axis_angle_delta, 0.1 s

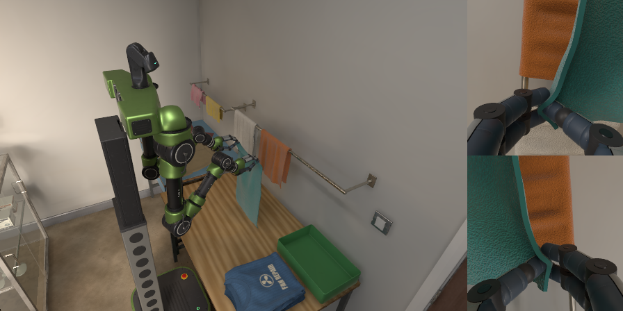R 536 -109 540, 99 15 -7, 7 0 100, 0, tips 0 -5 145, 12 4 147, -12 5 147. L 535 101 547, 99 -14 -7, -7 0 -100, 0, tips 0 5 145, 12 -4 147, -12 -3 146. Base. Camera -162 -1114 1349, 41 73 -54, 88 -48 3

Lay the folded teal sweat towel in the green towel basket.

right position: -2.5 -0.1 -3.8; rotation: 0.02 1.00 0.00 5.9; thumb: 0.0 3.4 -2.4; index: 0.0 -2.8 -1.7; middle: 0.0 -2.9 -1.8
left position: -2.5 -0.1 -3.8; rotation: 0.02 1.00 0.00 5.9; gripper: 0.0; thumb: 0.0 -3.3 -2.4; index: 0.0 2.6 -1.7; middle: 0.0 2.5 -1.5
base: 0.0 0.0 0.0
